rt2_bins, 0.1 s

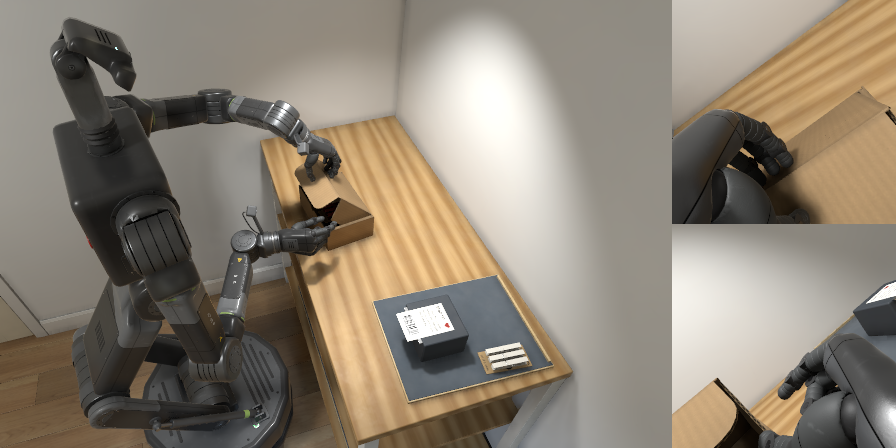R 425 -81 129, 94 29 -15, 32 -91 25, 18, tips 15 24 124, 15 70 125, 6 42 69, -10 41 62, -22 40 55. L 478 42 180, -6 1 -100, -99 10 6, 39, tips 15 -21 124, 21 -75 125, 4 -76 125, -12 -72 122, -27 -74 109. Base. Camera 22 -883 1048, 33 61 -72, 87 -49 -1

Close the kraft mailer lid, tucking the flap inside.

0 123 119 130 128 128 128 202 128 128 128 128 128 128 128 128 129 128 128 129 128 128 128 127 128 126 127 113 128 197 128 128 128 128 129 128 128 129 128 128 129 128 127 129 128 128 128 128
